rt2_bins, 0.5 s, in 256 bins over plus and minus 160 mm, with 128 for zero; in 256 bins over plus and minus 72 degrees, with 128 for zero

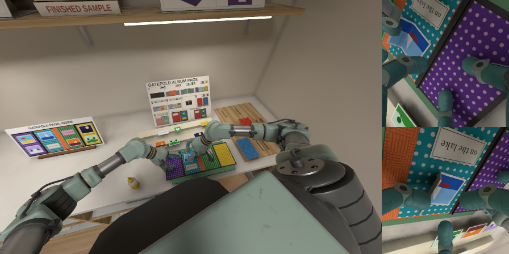R 400 -206 43, 19 44 -87, 35 80 49, 35, tips 0 -25 132, 22 13 132, -22 13 132. L 415 -114 37, -16 -59 -79, -73 61 -31, 44, tips 0 30 146, 26 -15 146, -27 -15 147. Base. Head -29 49. Camera 89 -41 685, 58 -31 -75, -48 -88 0

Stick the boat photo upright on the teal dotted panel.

0 128 129 128 128 128 128 198 128 128 128 128 128 128 128 128 128 128 129 128 128 128 128 159 128 128 128 128 128 128 128 128 128 128 128 128 128 128
